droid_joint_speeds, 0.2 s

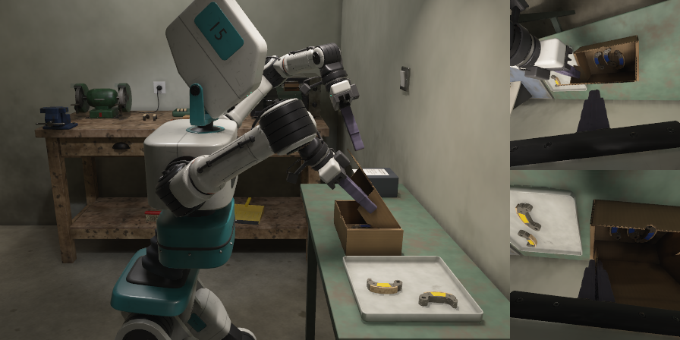R joints 128 29 -109 126 71 -76 103, 490 -84 993, 72 0 -70, 3 100 4, 2. L joints 137 28 -102 93 123 -73 62, 473 29 1122, 33 -33 -88, 9 94 -32, 0. Torso joints 261. Base. Camera 254 -1210 1418, -4 96 -28, 100 4 -1

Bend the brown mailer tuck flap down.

[0.00, 0.00, 0.00, 0.00, 0.00, 0.00, 0.00, 1.00, -0.03, 0.06, -0.02, 0.17, -0.06, 0.08, 0.09, 1.00, 0.000, 0.000, 0.000, 0.00]
